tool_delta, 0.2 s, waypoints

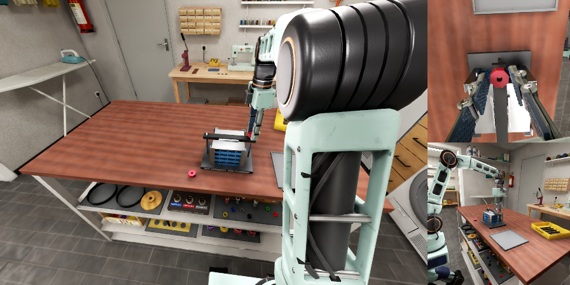R 154 365 500, 0 100 0, 10 0 -100, 37. Base. Head 6 40. Camera 521, 0 64 77, 100 0 0

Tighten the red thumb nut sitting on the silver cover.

R500500500500500441500 E499500
